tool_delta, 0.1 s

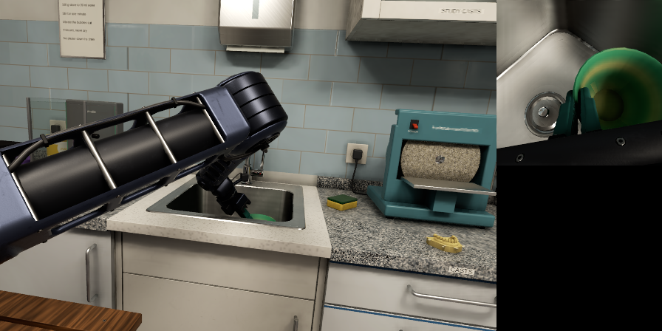R 25 392 1055, 57 74 35, 66 -15 -74, 6. Camera 499, 1 19 98, 100 -6 0

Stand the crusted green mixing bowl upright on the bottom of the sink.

R485499516497501498494
